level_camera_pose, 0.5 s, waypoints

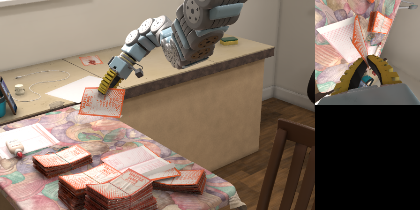R -208 629 1626, -60 71 -37, -23 -60 -77, 0. Camera 796, -1 39 92, 100 2 0
R448657656440571463477440423000

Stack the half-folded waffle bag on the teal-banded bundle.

R431656620469574441526447420000
